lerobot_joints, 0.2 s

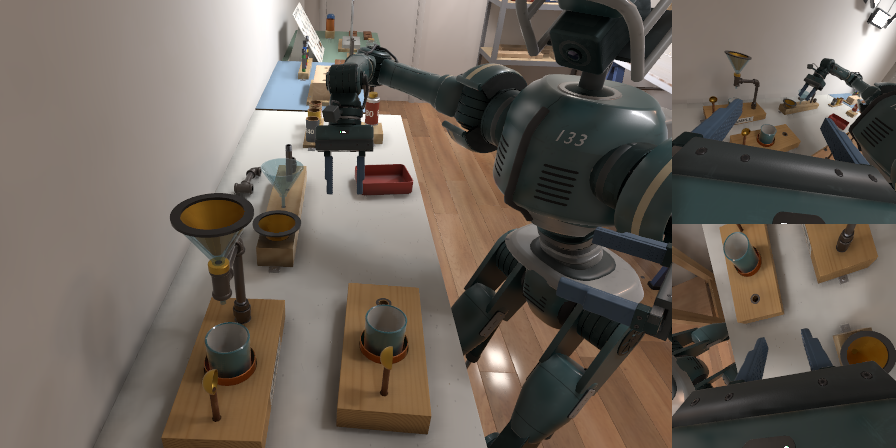R joints 102 74 -89 127 -73 70 -6, 383 -204 212, 19 44 -88, 86 -51 -7, 48. L joints 8 40 43 125 -56 86 -25, 331 283 344, 40 -92 -7, -92 -40 6, 110. Torso joints 373. Base. Camera 796 559 669, -39 -75 -53, -90 44 3
{"right_j1.pos": 101.7, "right_j2.pos": 74.3, "right_j3.pos": -88.9, "right_j4.pos": 127.0, "right_j5.pos": -73.4, "right_j6.pos": 70.1, "right_j7.pos": -5.7, "right_grip.pos": 43, "left_j1.pos": 7.7, "left_j2.pos": 39.8, "left_j3.pos": 43.4, "left_j4.pos": 125.1, "left_j5.pos": -56.4, "left_j6.pos": 85.9, "left_j7.pos": -24.8, "left_grip.pos": 100, "t1.pos": 373.1, "forward.pos": 0.0, "left.pos": 0.0, "turn_left.pos": 0.0}

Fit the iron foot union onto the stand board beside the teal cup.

{"right_j1.pos": 102.5, "right_j2.pos": 80.3, "right_j3.pos": -87.0, "right_j4.pos": 123.6, "right_j5.pos": -70.1, "right_j6.pos": 78.4, "right_j7.pos": -11.9, "right_grip.pos": 43, "left_j1.pos": 7.7, "left_j2.pos": 39.8, "left_j3.pos": 43.3, "left_j4.pos": 125.1, "left_j5.pos": -56.4, "left_j6.pos": 85.8, "left_j7.pos": -24.7, "left_grip.pos": 100, "t1.pos": 373.1, "forward.pos": -0.2, "left.pos": 0.0, "turn_left.pos": 0.0}
